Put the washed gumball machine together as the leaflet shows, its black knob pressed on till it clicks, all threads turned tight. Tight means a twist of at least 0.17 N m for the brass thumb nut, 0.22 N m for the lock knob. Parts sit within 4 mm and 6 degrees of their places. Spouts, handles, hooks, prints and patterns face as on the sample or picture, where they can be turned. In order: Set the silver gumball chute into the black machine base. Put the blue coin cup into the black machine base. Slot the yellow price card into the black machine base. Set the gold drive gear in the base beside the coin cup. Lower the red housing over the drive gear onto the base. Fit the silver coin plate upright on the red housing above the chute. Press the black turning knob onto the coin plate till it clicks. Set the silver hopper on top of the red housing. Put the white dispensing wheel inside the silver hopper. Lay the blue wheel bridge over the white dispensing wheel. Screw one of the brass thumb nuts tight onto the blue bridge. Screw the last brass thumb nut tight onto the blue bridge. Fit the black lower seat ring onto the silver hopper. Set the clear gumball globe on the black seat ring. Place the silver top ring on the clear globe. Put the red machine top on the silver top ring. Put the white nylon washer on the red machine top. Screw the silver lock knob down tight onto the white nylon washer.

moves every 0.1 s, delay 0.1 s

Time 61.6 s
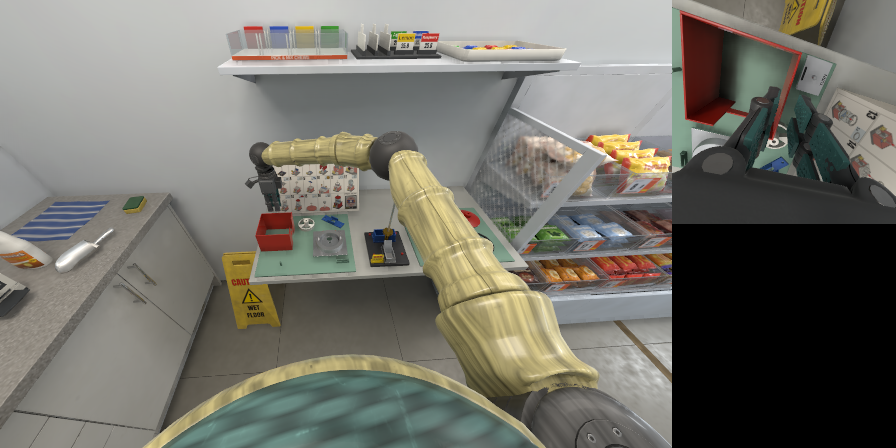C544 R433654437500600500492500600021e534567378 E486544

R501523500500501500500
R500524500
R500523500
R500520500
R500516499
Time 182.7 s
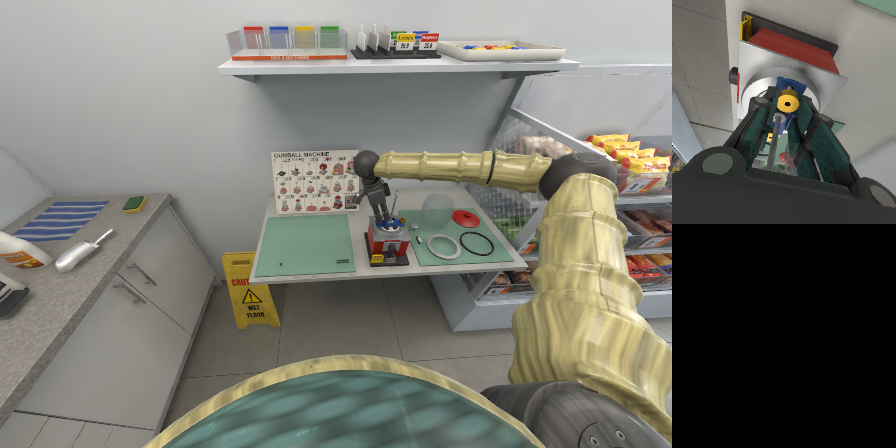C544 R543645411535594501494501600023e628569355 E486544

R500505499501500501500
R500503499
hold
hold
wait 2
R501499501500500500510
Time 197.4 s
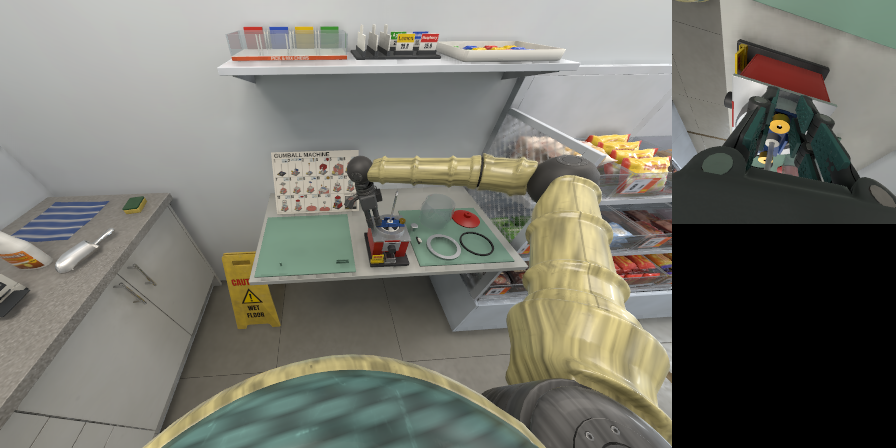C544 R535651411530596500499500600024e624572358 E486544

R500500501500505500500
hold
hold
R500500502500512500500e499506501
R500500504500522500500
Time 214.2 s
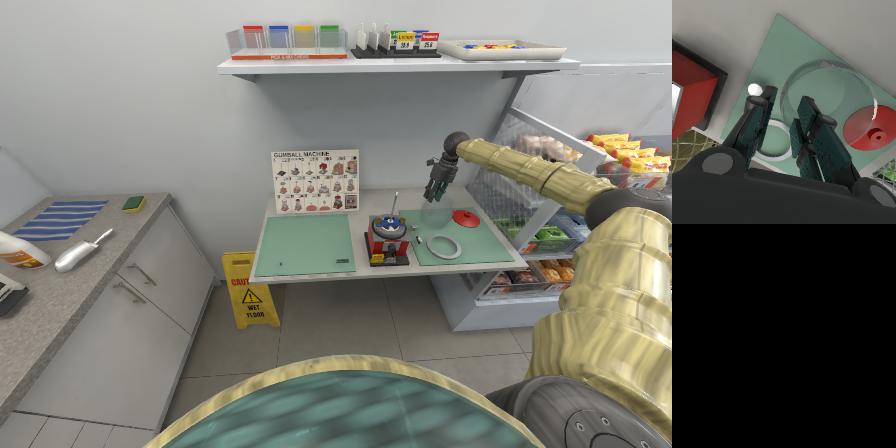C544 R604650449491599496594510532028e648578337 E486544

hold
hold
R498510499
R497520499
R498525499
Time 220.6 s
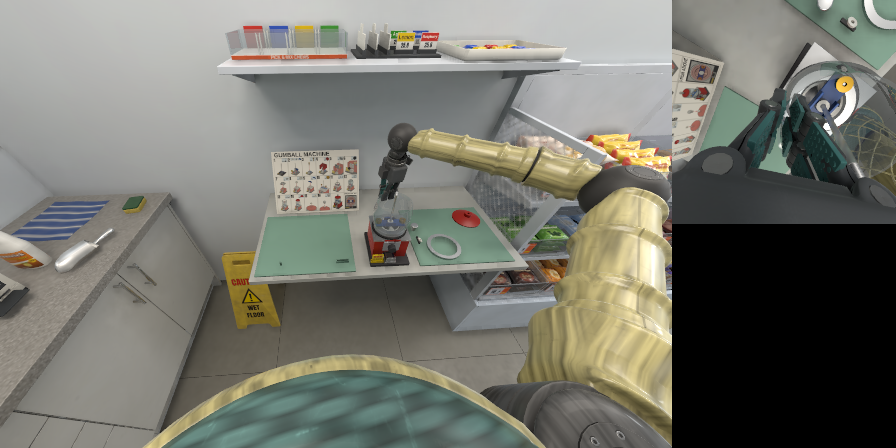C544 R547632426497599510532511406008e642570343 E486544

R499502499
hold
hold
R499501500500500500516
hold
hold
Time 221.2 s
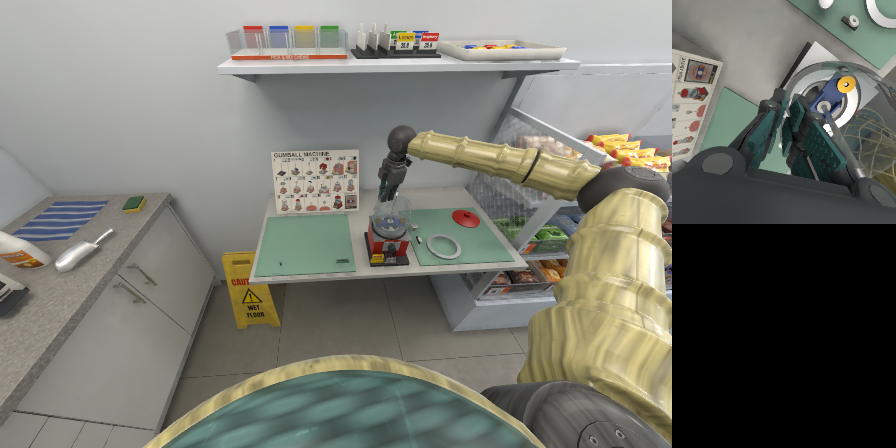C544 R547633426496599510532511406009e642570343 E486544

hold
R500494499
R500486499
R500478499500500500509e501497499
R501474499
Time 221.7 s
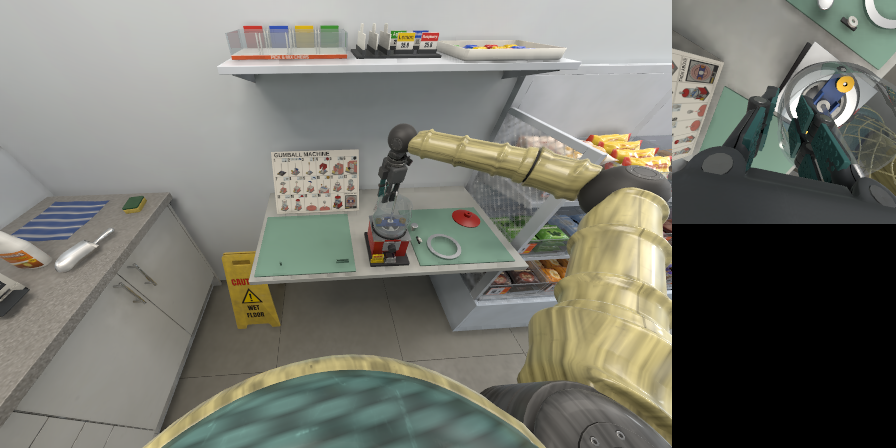C544 R547631426497599510532511406025e642569343 E486544

R509477499500499499500
R521483499499497499500
R537490499498496499500
R551496499498494499500
R557505502498493499500
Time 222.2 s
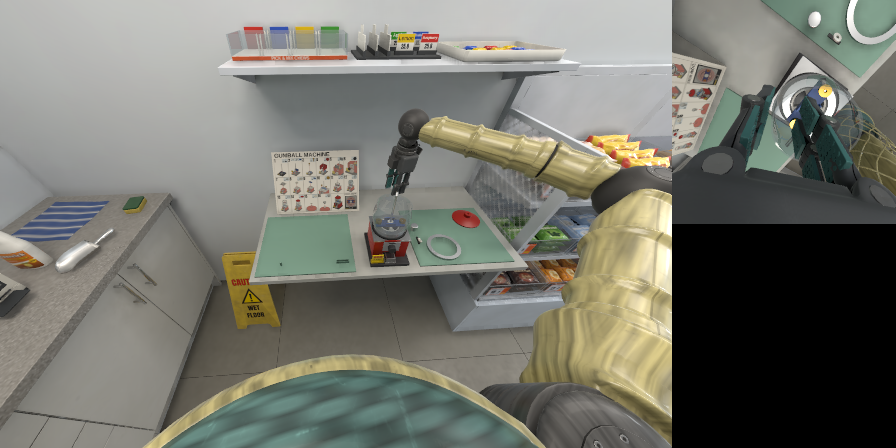C544 R556621426497600509536509407034e647568339 E486544

R557515505498493498500e520510477
R553527505498494498500e516513481
R547537503498495498500e514514483
R542543499498495499500
R539547495498495499500
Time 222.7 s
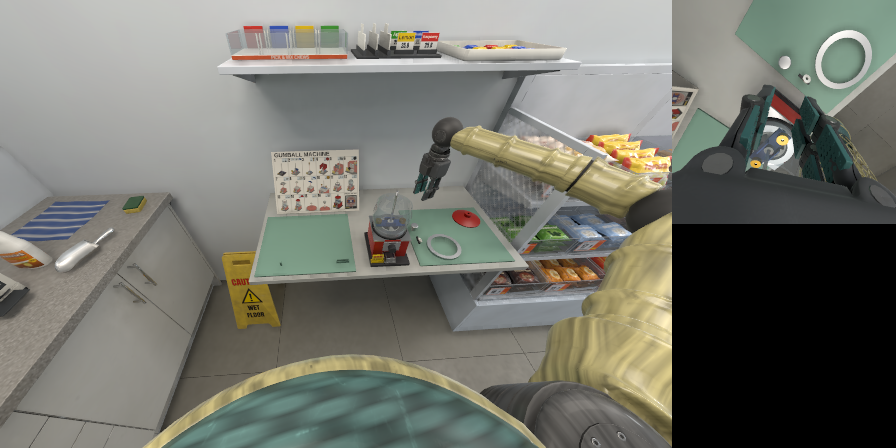C544 R585631428499600505547505412034e657572327 E486544

R535549492498496499500
R532550489498496498500
R526550489499496499500
R520548490499497499500
R512541493
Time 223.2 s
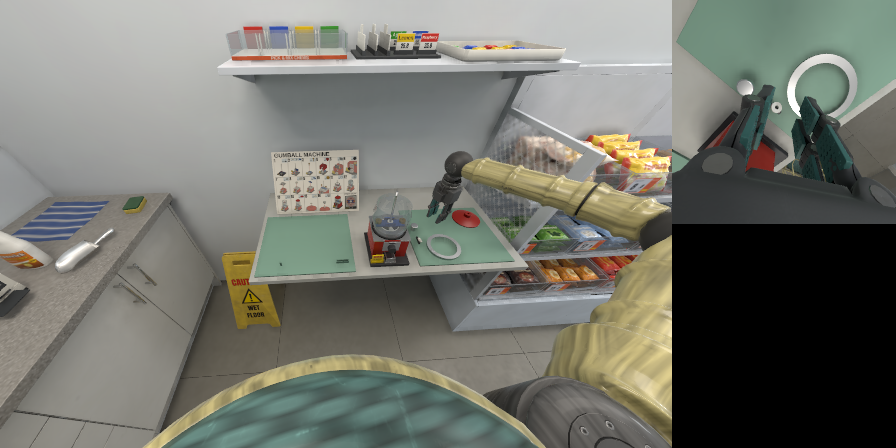C544 R604658424500600500554500416034e662578320 E486544

R505534496500499500500
R500524499
R499515499
R499507500
R499502499
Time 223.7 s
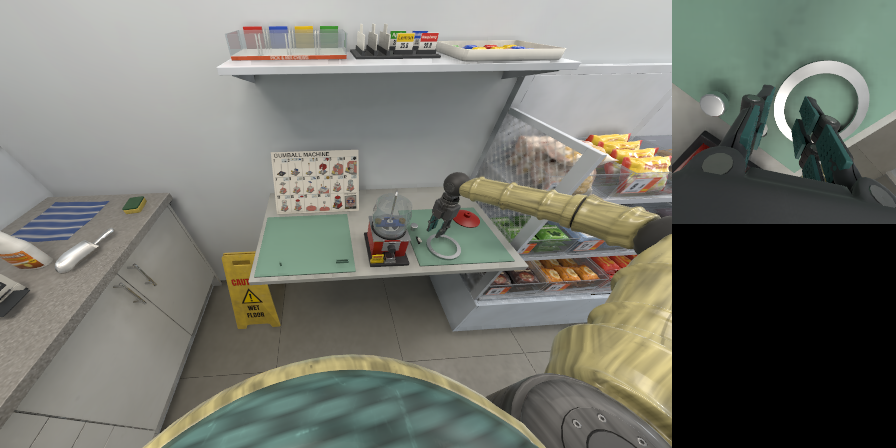C544 R607675422500600500556500417034e661581320 E486544

hold
hold
hold
R499507501e499505501
R498515501
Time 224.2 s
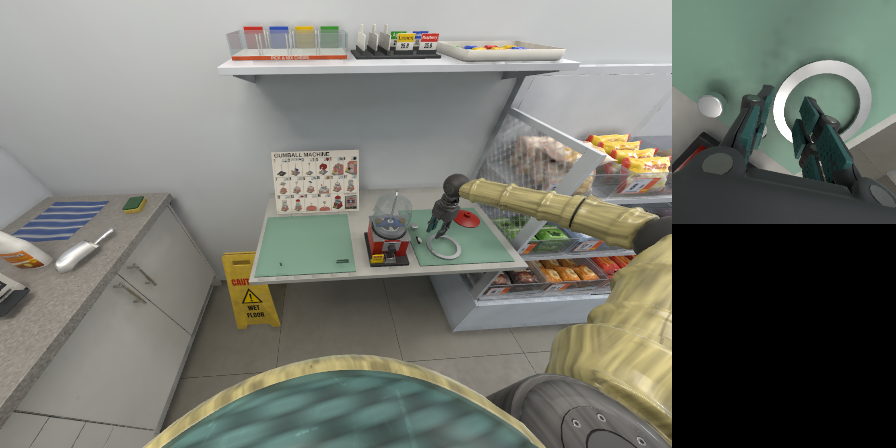C544 R607676422500600500556500417034e662581320 E486544

R498519501
R499518500
R499514499
R499508500
R499503500
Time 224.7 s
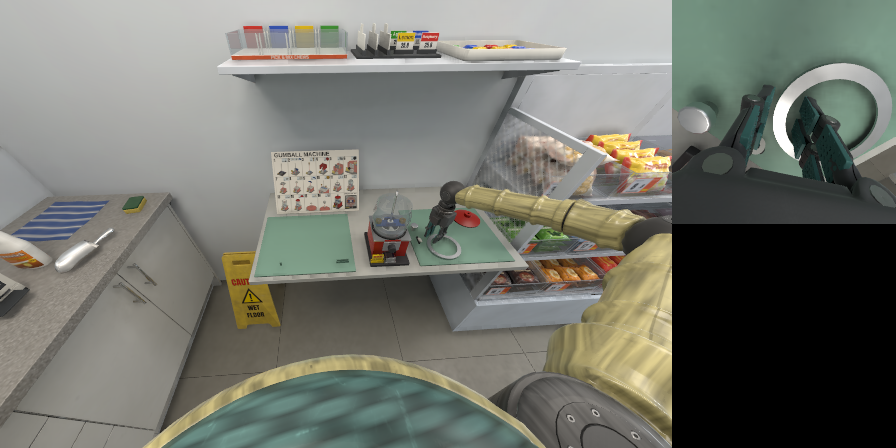C544 R607685422500600500556500417034e660584322 E486544

hold
R499499499500500499476
hold
R499499500500500500500
hold
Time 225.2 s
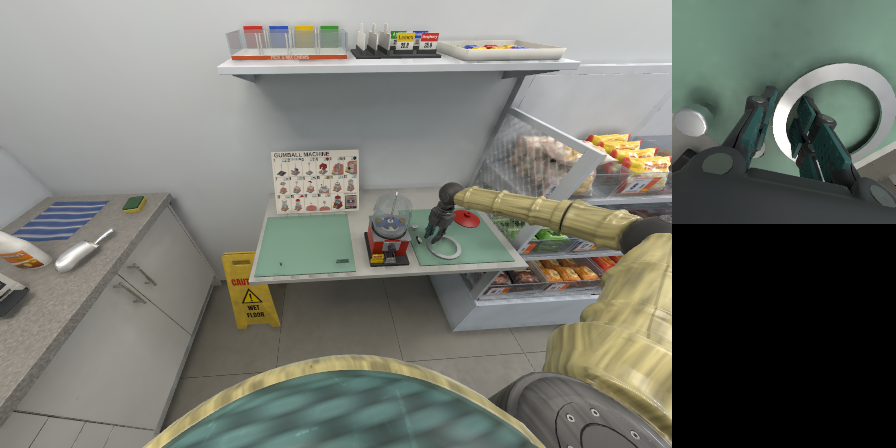C544 R607685422501600500556499417020e660584323 E486544

hold
hold
R499490499
R499478499
R499462500
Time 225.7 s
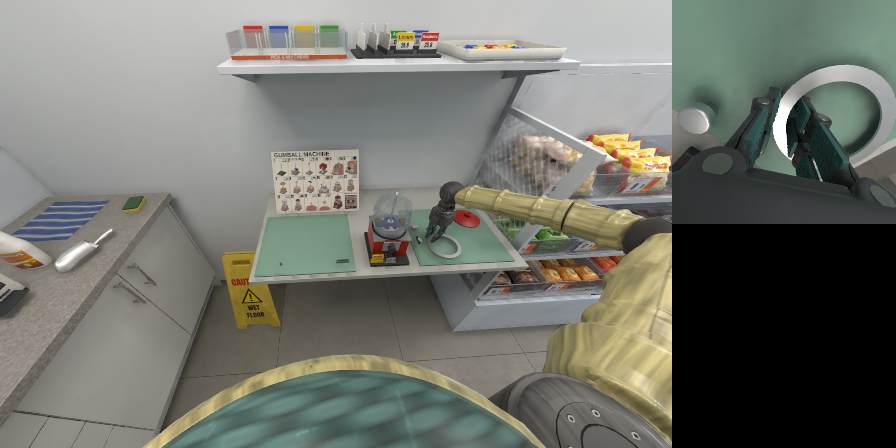C544 R607683422500600500556500417019e660584322 E486544

R497450499
R496441500
R493438500e505490494
R488437500e501491499
R482439500
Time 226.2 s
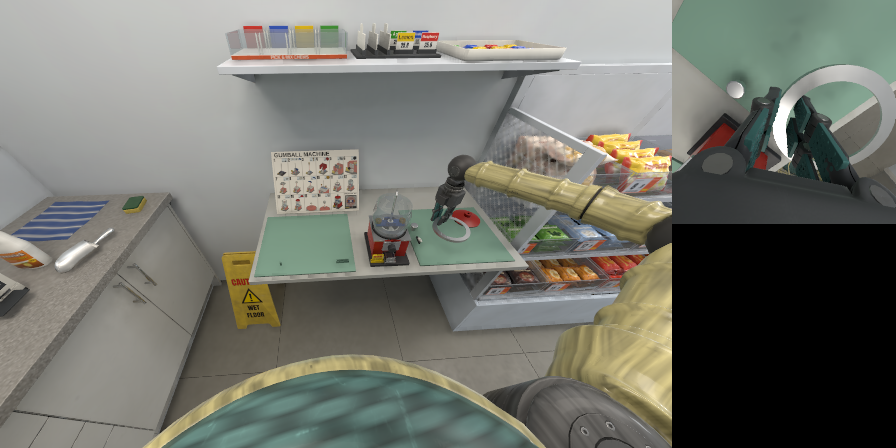C544 R605655422500600500555500417019e663578318 E486544

R470446501
R460453501
R454456501
R452456501
R453455502e481489525
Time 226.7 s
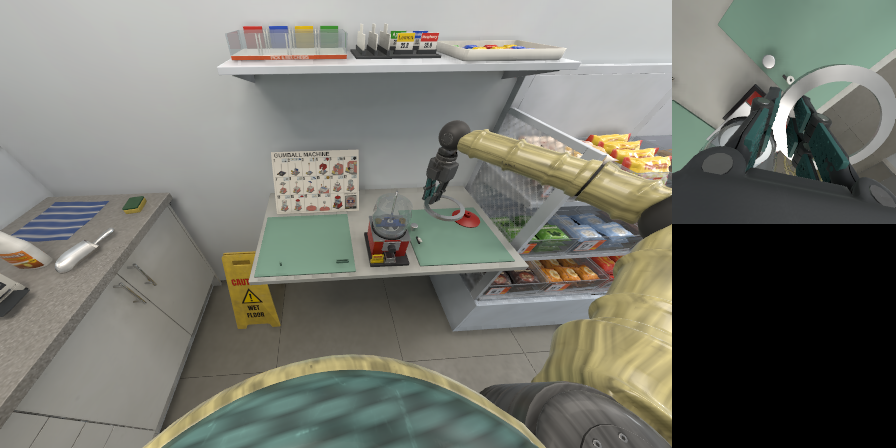C544 R587628423500600500555500417019e659572324 E486544

R453455502e480487524
R452461502e477486526
R449465503
R446477502
R446490501
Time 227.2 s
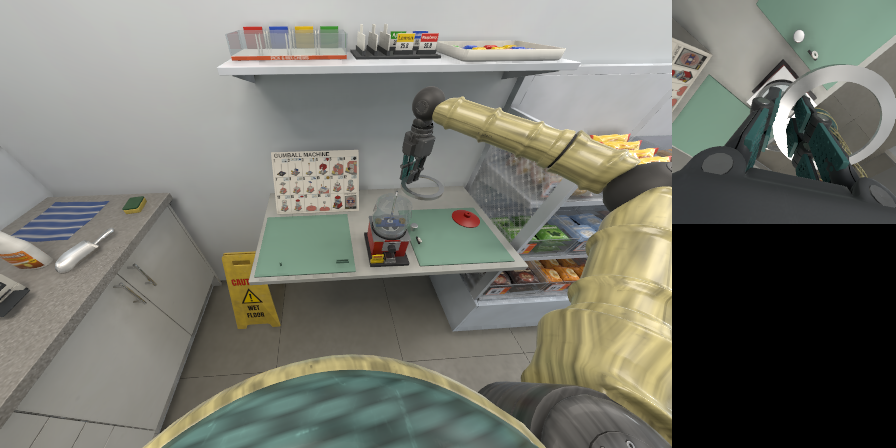C544 R561608424500600500555500417019e647564338 E486544

R456500500
R469506500
R484518499
R495529499e500513502
R500533499e503517500
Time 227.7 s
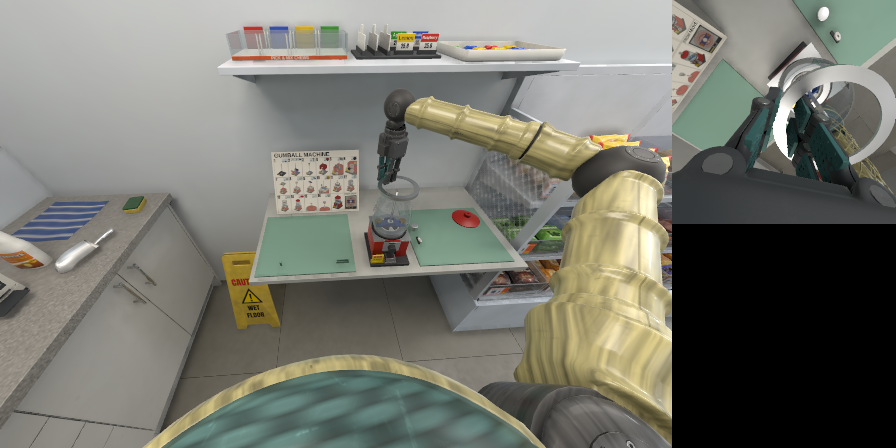C544 R544612424501600500555499417019e637562348 E486544

R500531500e502513500
R499522500
R499512499
R500504498
R500501499
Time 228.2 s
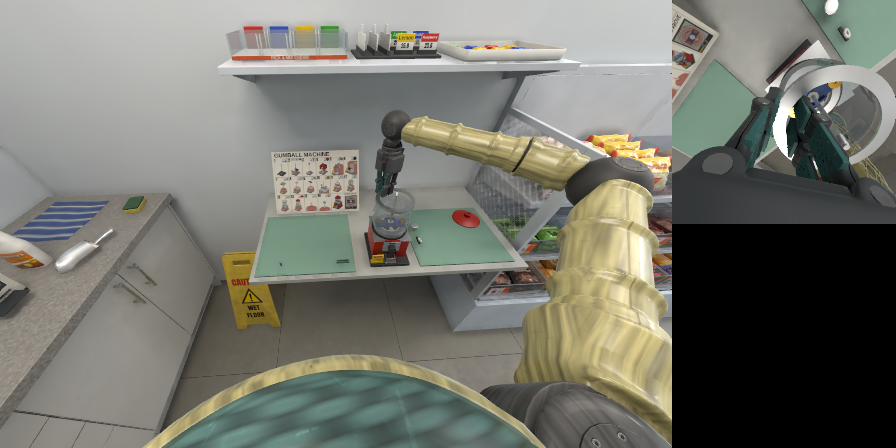C544 R544624424500600500555500417019e637567348 E486544

hold
hold
R499499499501500500500
R500499498503500501500
R501499498504500502500
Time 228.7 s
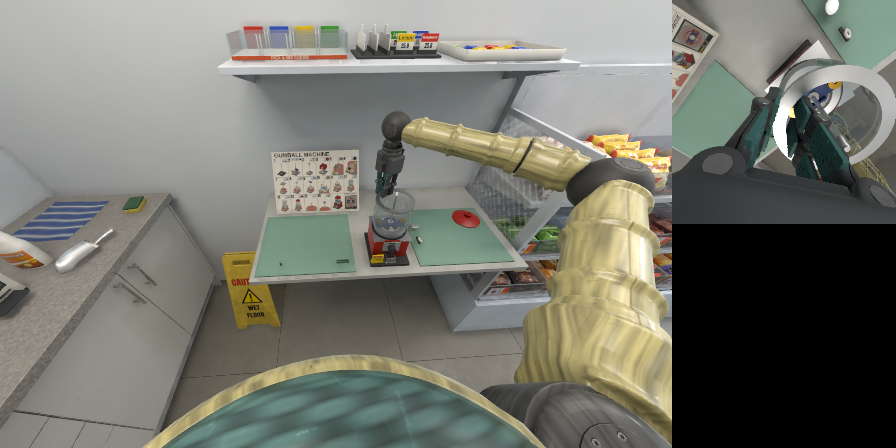C544 R544624424500600501556501417019e638567347 E486544

R501500499503500502500
R499502499
R499504500
R499505500500500500500
R499504500
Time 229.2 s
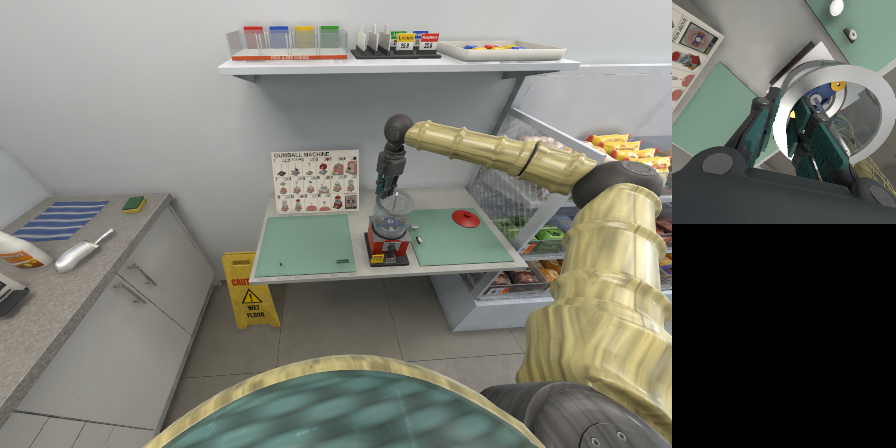C544 R544626424498600505555505417019e640568345 E486544

R499504500499500500500
R499504501498500499500
R499504501497500498500
R499503500497500498500
R499502499
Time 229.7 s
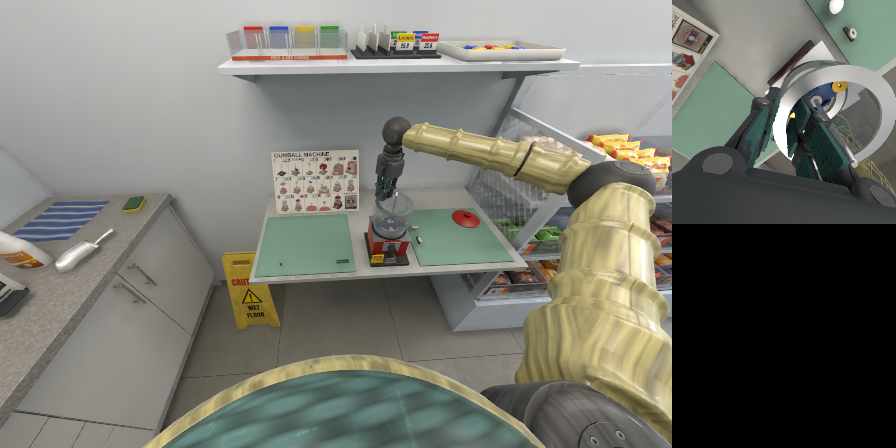C544 R544628424499600501555502417019e639569347 E486544

hold
hold
R499500499500500500510
hold
hold
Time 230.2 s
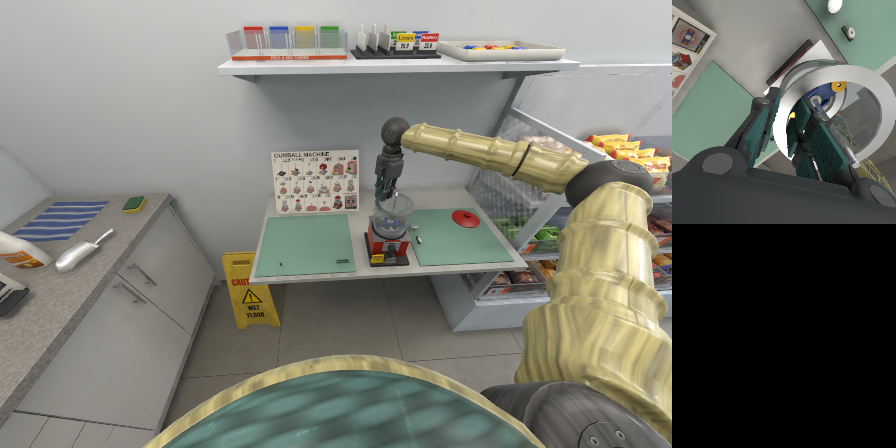C544 R544629424500600501556501417024e638569347 E486544

hold
R500495500
R500486500
R503480501500500500516
R509481502
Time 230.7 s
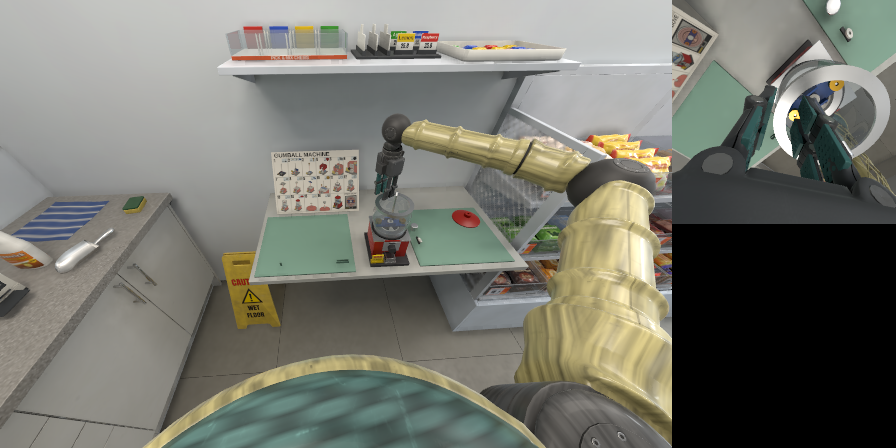C544 R544625424500600501556501417029e638568347 E486544

R522488505
R537495510e514502487
R550500513e519505482
R558503515e520508481
R561506516
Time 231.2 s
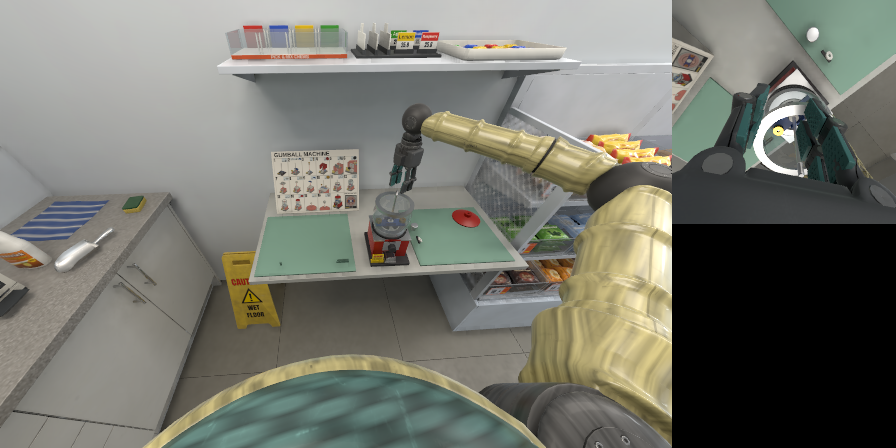C544 R562621429500600501556501417045e644567341 E486544

R560511517500500499500
R558517516
R556523516
R554529516
R552533515e507512492
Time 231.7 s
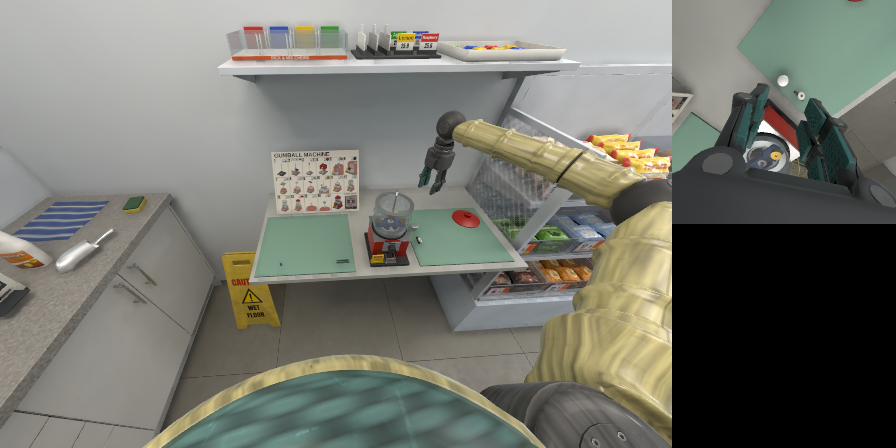C544 R594630438500600500556500417045e652570333 E486544

R550535515e505514495
R551535514
R553532514
R554531513
R554529514
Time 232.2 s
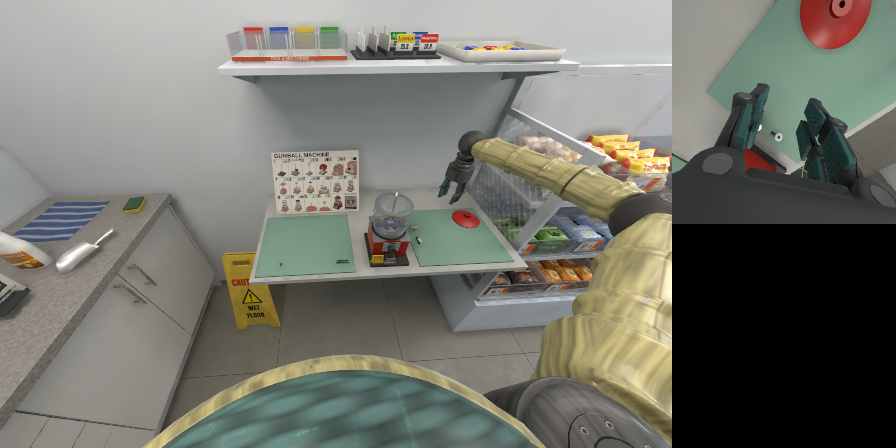C544 R622649446500600500556500417045e654577331 E486544

R554529514
R553528514
R552526514e489514514
R544523512e488514514
R532519508e489511513
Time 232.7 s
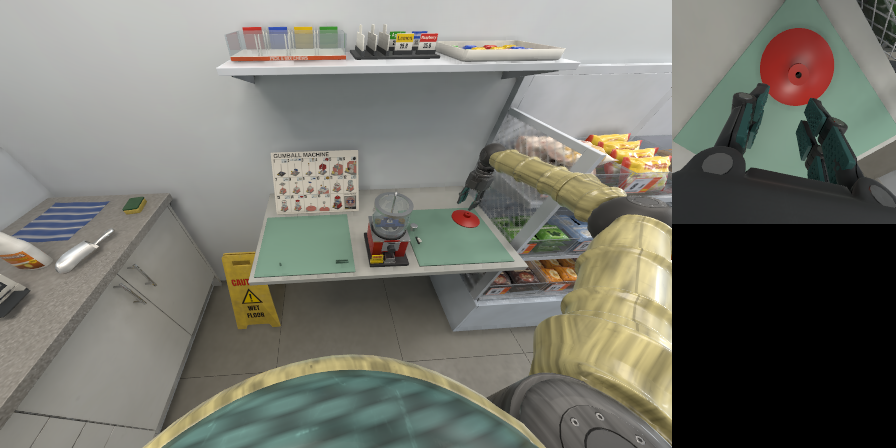C544 R651664454499600499555500417045e649582335 E486544

R517513505e492509508
R505509501
R497504499
hold
R493497498500500499500
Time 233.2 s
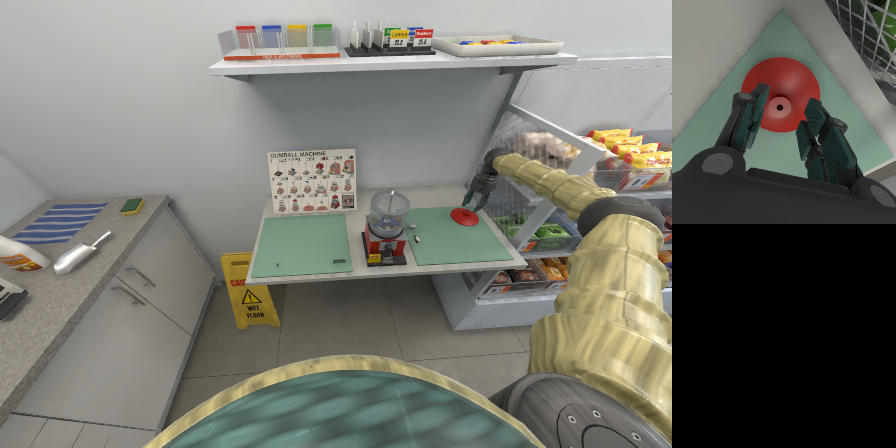C544 R654670455500600500556500417045e641584336 E486544

hold
hold
hold
hold
R495497498
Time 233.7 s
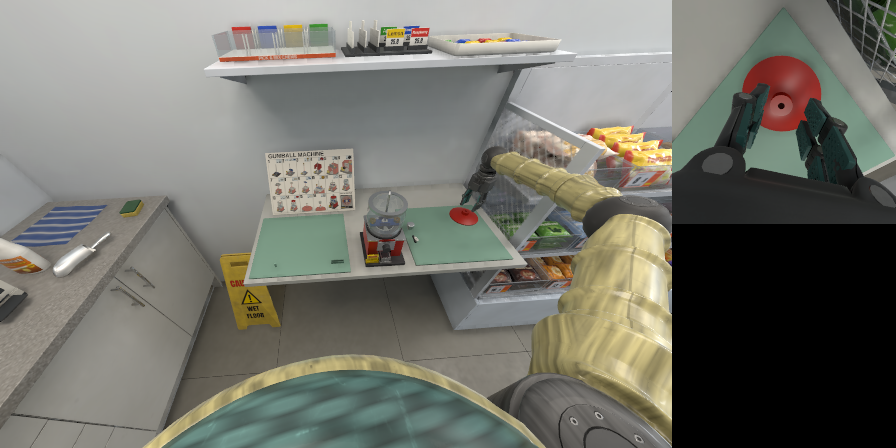C544 R650670454500600500556500417045e640583334 E486544

R494497498
R494498498
hold
hold
hold
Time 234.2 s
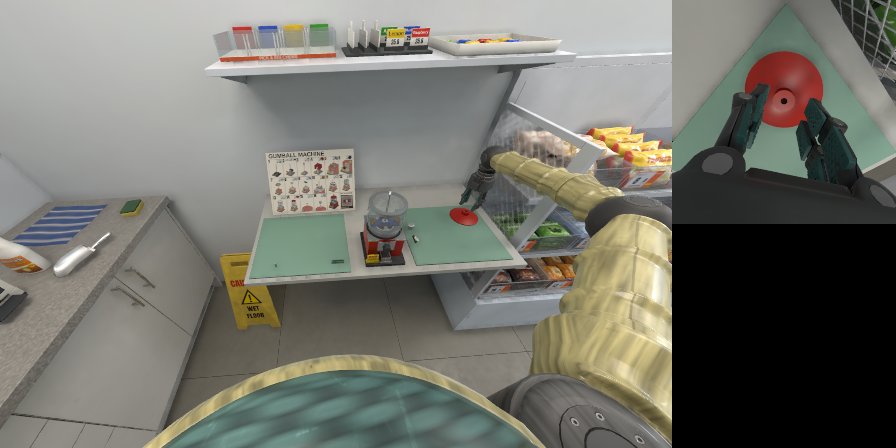C544 R649669454501600500556500417045e641583333 E486544

R497508499
R496515498
R497521498
R499522499
R500518499
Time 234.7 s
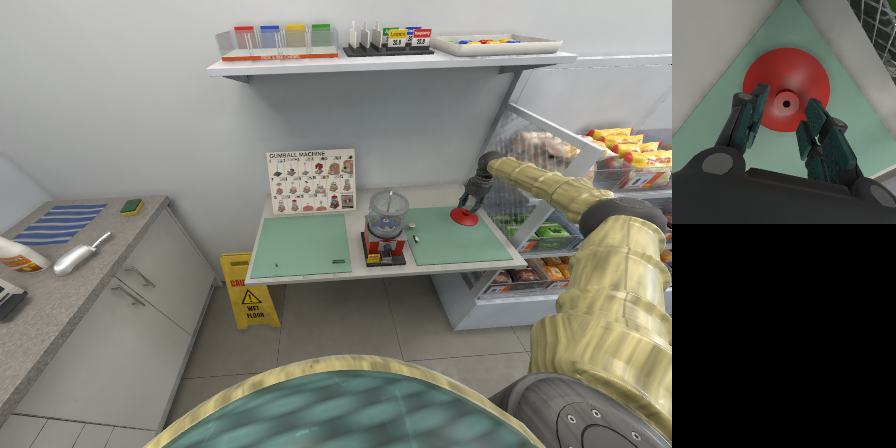C544 R650675454501600500556500417045e641585335 E486544

R500512499
R499506499
hold
hold
R499500499
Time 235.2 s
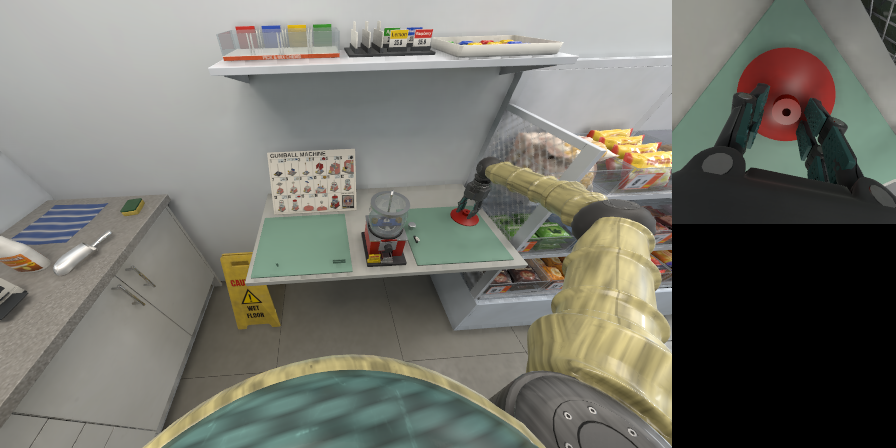C544 R651680454500600500556500417045e641587336 E486544

hold
R499500499500500500472
hold
hold
hold
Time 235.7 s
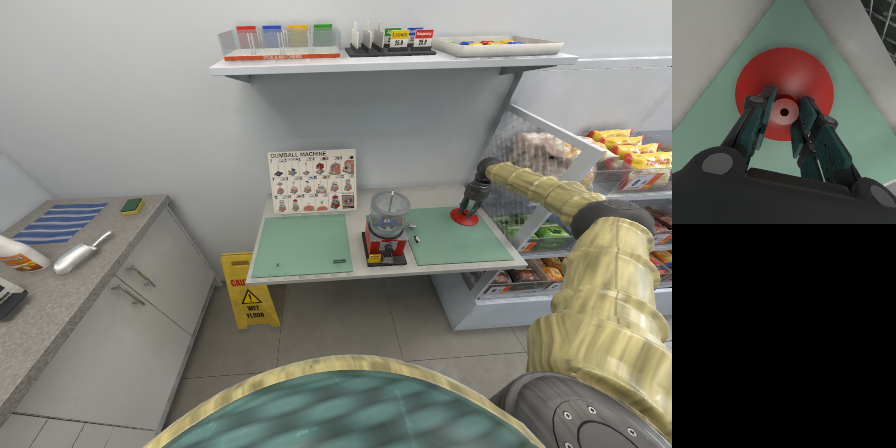C544 R652680454500600500555500417030e641587337 E486544

hold
hold
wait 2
R500501499
R502502499
R502503499
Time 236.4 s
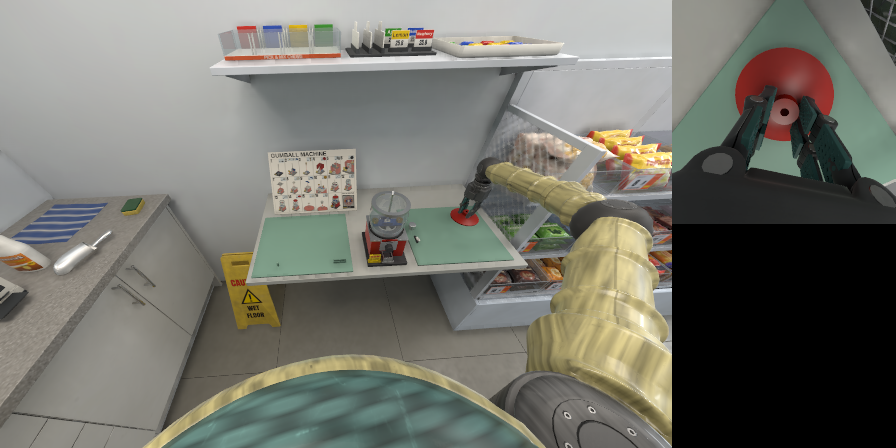C544 R652680455500600500556500417029e642587337 E486544

hold
hold
R500494499
R498484497
R489475492
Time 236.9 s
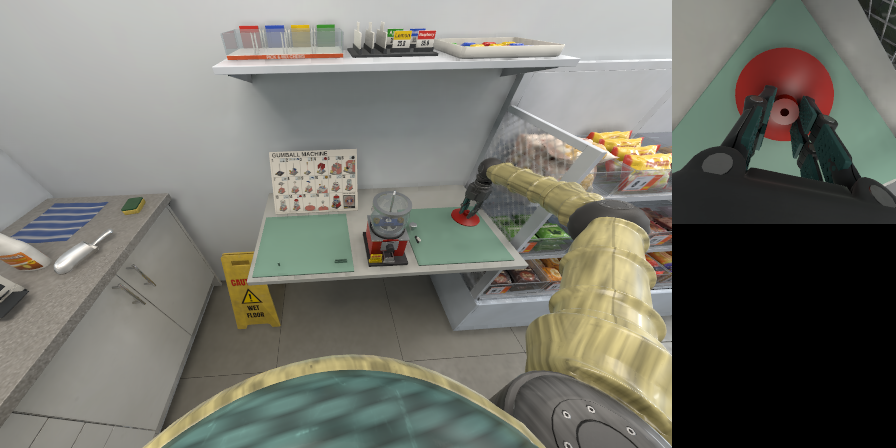C544 R655679455501600500556500417029e643587338 E486544

R478470485
R467465479
R460460476
R456456476
R454455475
